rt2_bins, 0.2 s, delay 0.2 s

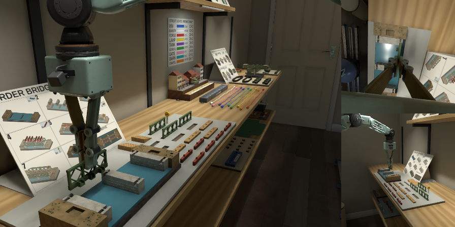R 933 559 137, 0 0 -100, 100 -1 0, 5. Camera 490 1019 430, 42 -86 -29, -90 -44 0

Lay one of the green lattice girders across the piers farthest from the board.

0 128 128 124 128 126 128 254
